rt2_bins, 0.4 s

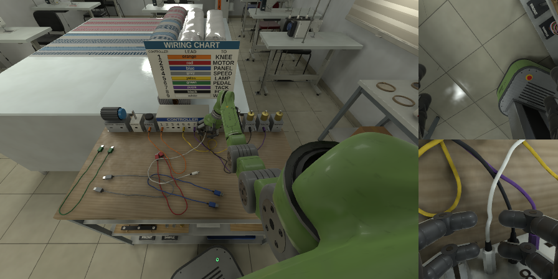R 642 -322 31, 18 37 -91, 48 77 41, 19, tips 18 -17 131, 18 18 131, -18 17 131, -18 -17 131. L 299 499 26, 0 0 -100, 38 -93 0, 126, tips 18 74 147, 18 -74 147, -18 -74 147, -18 74 147. Base. Head -30 50. Camera 100 -38 711, 56 -32 -76, -50 -87 0

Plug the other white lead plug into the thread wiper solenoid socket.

0 126 126 137 127 129 128 223 128 128 128 128 128 128 128 128 128 128 128 128 128 128 128 128 128 128 0 128 128 128 128 128 128 128 128 128 128 128 128 128 128 128 128 128
